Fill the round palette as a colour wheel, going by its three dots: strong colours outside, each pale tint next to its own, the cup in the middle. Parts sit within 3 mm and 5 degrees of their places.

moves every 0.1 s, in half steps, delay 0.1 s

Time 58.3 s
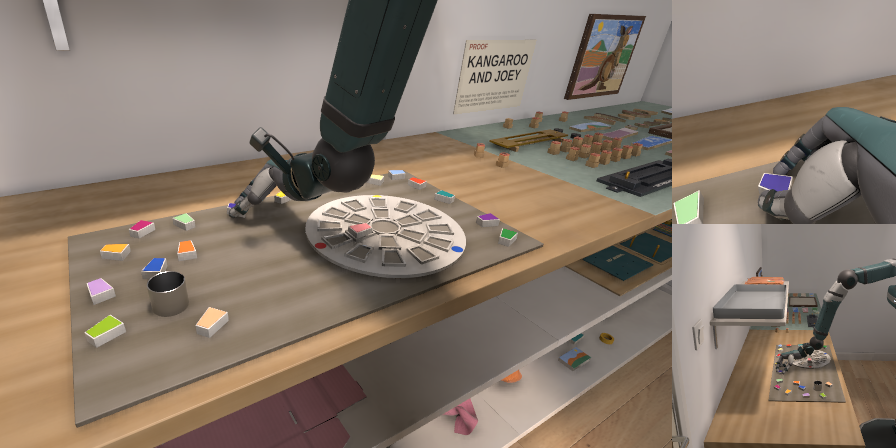C529 R466572402426567504503498600010t516528624i515563626m507544566e530459345

R499490502502492483500t500490500i500511500m500500502
R496492502501482469500t500491500i500512499m500498504
R496492502504474456500m500498504
R492490503509460444500t500497500m499500506
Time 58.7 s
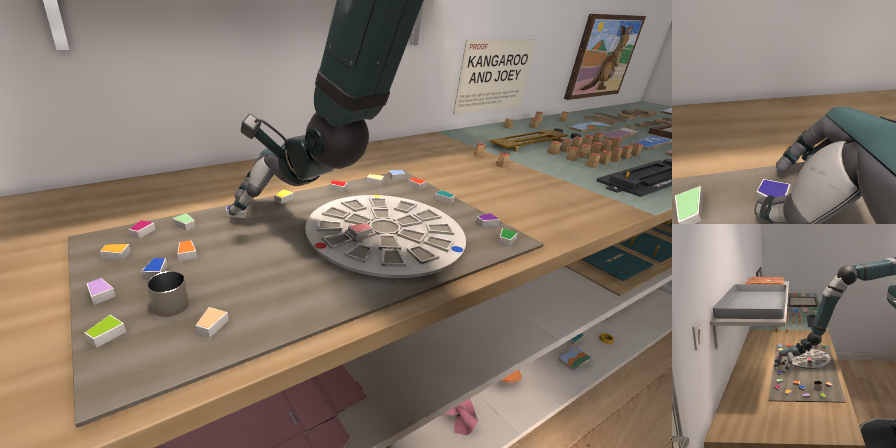C529 R466570402437578499494497600021t515521625i516572626m507543569e529454346

R493492502514448438500
R493490499518438439500
R494492498524434444500
R494494495530430450500
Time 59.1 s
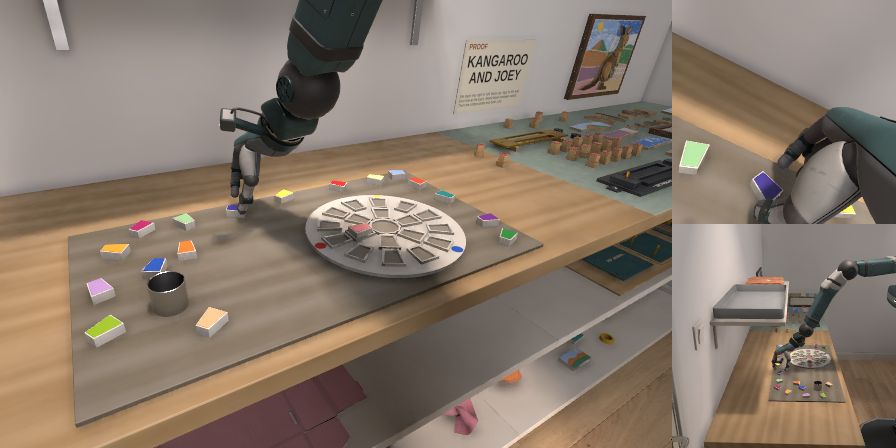C529 R466569402477597493455496589024t515519625i516575625m506543573e528447345

R495496493535428456500
R498496493541428462500
R499498492547428467500
R501500490553432472500
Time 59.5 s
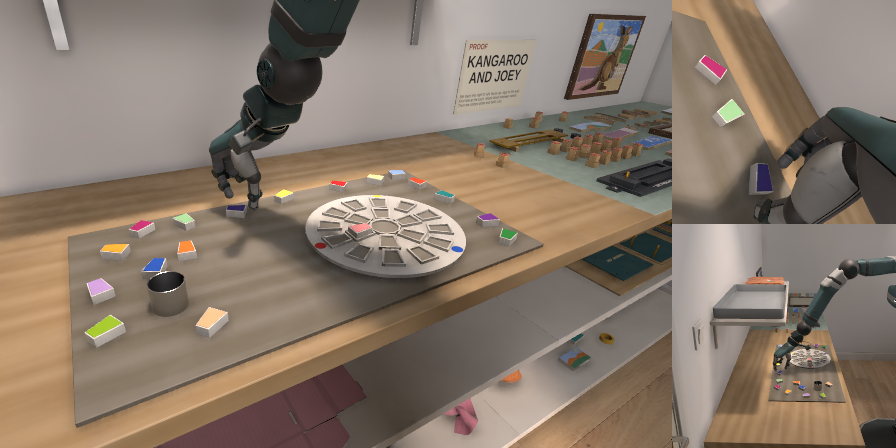C529 R467568402507598517416497554024t515519625i516575625m506543574e527446343

R503504487557438478500
R506504490553450485500
R505504491546462490500
R502504494534474495500
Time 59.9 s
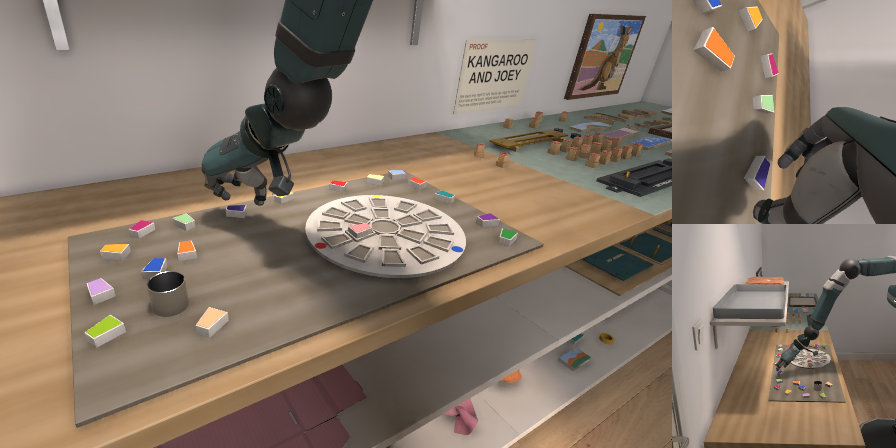C529 R467568401505583555401497514024t515519625i516575625m506543574e525446342

R503504497523486498500
R501502498511494499500
hold
hold
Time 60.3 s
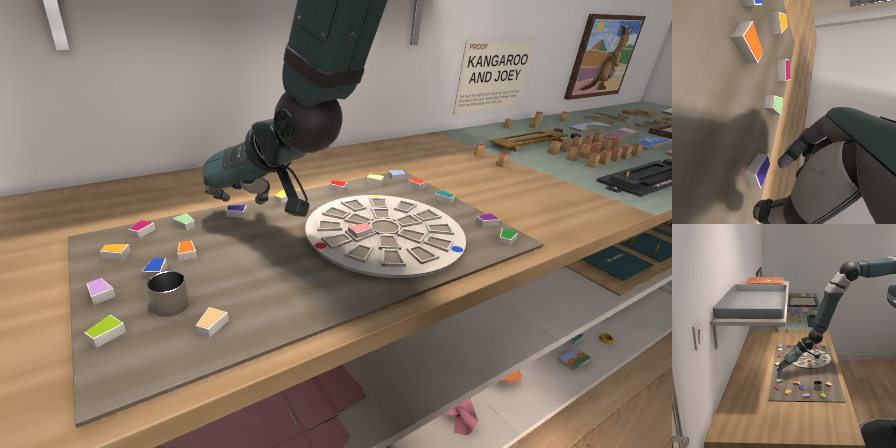C529 R467568401501575567400497504024t515519625i516575625m506543574e524448341

R502500501500500500500
R499502502
R489506501500498500500
R480510499502496501500
R483514498
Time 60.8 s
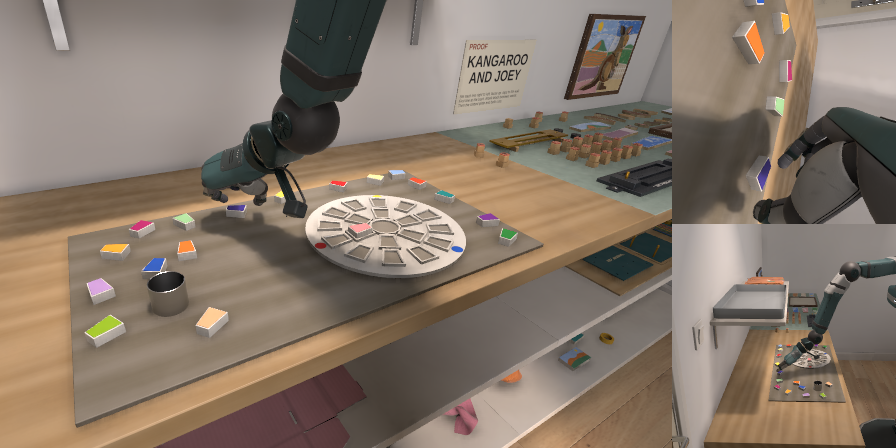C529 R466569401500574567400497503024t515519625i516575625m506543574e524449341

R493518499t500506500i500496500
R500514500
R500508500500500500500t500506500i500496500
Rt500505500i500496500
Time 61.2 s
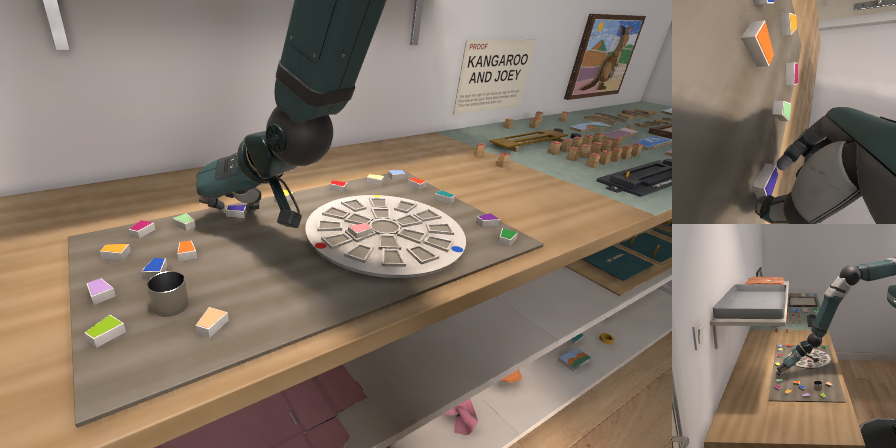C529 R464572401500574567400497503018t516524625i516572625m506543574e524453340

Rt499505500i499496500
Rt499505500i499496500
R500500500497502500500t500502499i500498499
R500498503483512501500t501504499i501494499m500500498
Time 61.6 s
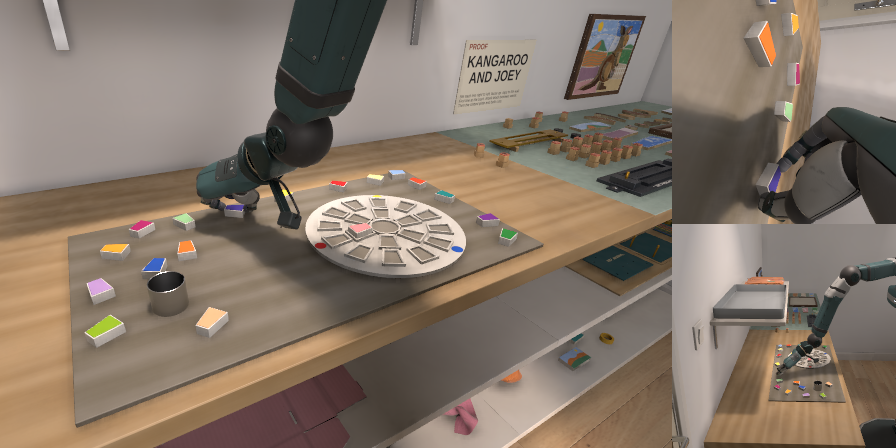C529 R464572401500574567400497503014t515528625i515570626m506543574e524453340

R498496506465524504500m501500497
R496496510447542509500t501505499
R498496511437558514500m500500497
R501496511439566521500m500500497
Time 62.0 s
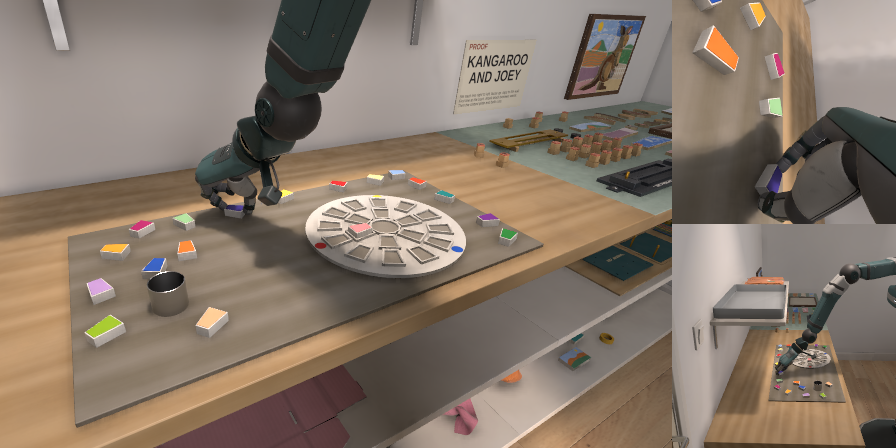C529 R464572401508590542403496526013t515527625i515569625m507543571e524451341

R502498510445570527500m500500497
R505500510453572533500
R506500508460570537500m500501498
R506500505471558533500
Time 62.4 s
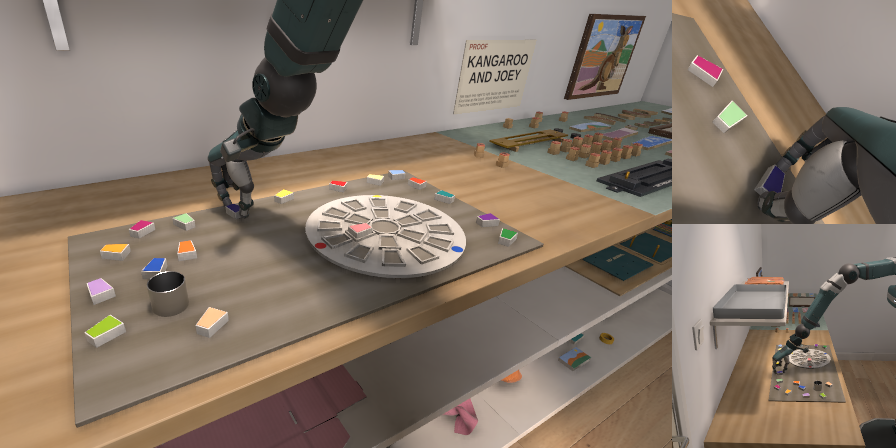C529 R464572402498600503429497571013t515528624i515569626m507543568e527452343

R505498504481542525500
R504486501490522515500
R503470500
R512464495500500500500
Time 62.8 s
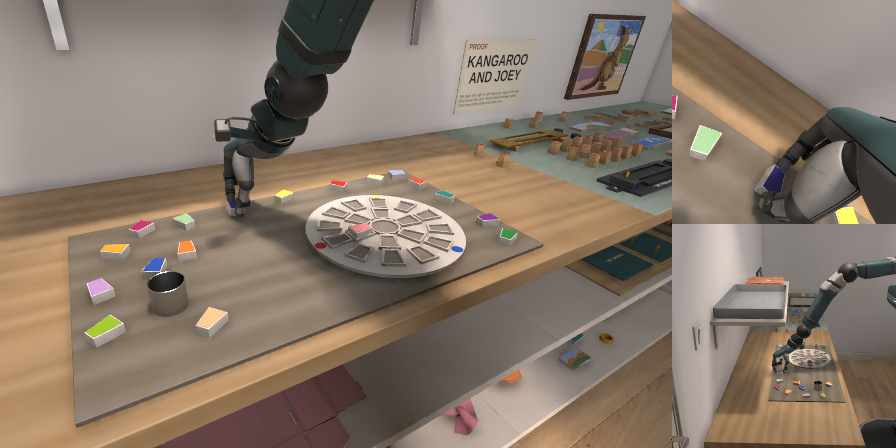C529 R465570402482598493450497587014t515528624i515569626m507544566e528450344

R529466488500498497500
R559474475502498494500
R585480463504496493500
R610484453505496491500
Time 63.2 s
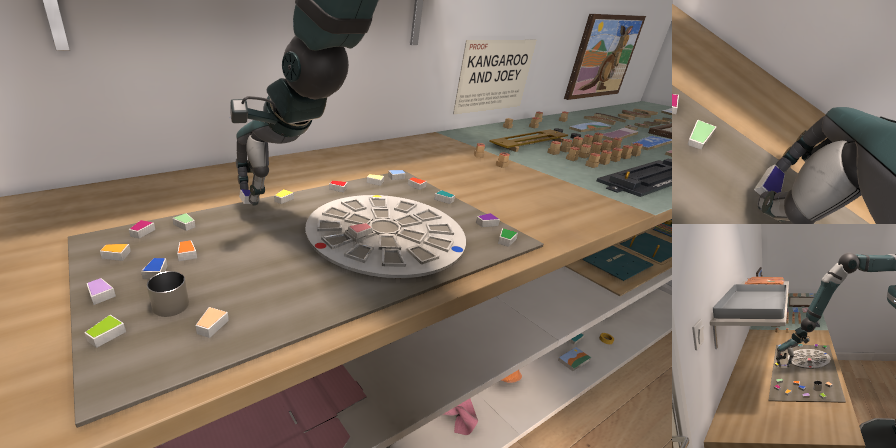C529 R473564398485599494449497586014t515528624i515569626m507544566e529439345

R628488447506498490500
R635492442506498490500
R636496441505500488500
R638500442505500488500
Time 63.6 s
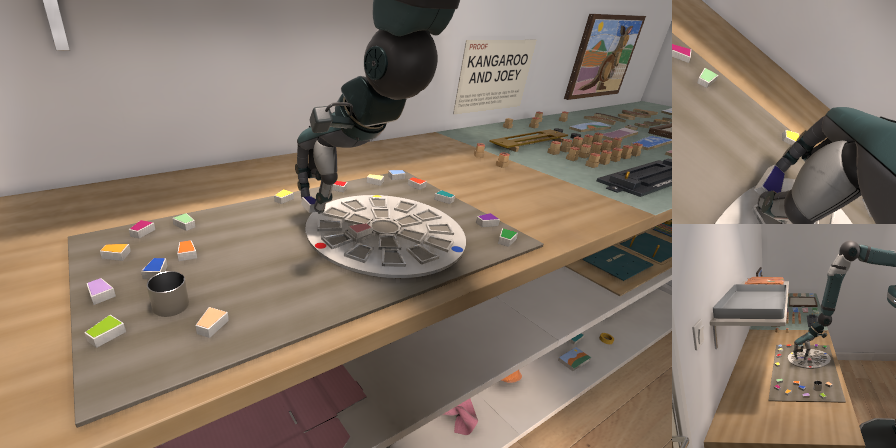C529 R500561387491600499448496585014t515528624i515569626m507544566e535426347

R636504444505502488500
R621508449504504490500
R603512457502504491500
R573520471504504493500
